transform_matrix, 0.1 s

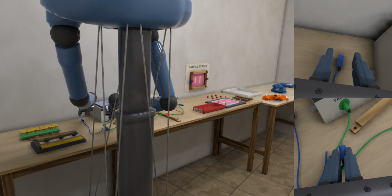R 392 -159 887, 67 -25 -70, -35 -94 0, 13. L 654 -68 864, 75 -1 -67, -2 -100 0, 38. Base. Camera -936 561 1371, 77 -59 -23, -60 -80 1
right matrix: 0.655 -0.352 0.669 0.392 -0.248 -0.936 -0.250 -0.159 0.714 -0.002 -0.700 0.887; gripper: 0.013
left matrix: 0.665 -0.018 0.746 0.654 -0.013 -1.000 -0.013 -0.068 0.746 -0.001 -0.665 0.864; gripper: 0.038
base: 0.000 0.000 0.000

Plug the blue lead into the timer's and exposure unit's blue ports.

right matrix: 0.662 -0.344 0.666 0.392 -0.246 -0.939 -0.241 -0.159 0.708 -0.005 -0.706 0.887; gripper: 0.000
left matrix: 0.663 -0.023 0.748 0.655 -0.014 -1.000 -0.018 -0.067 0.748 0.001 -0.663 0.837; gripper: 0.026
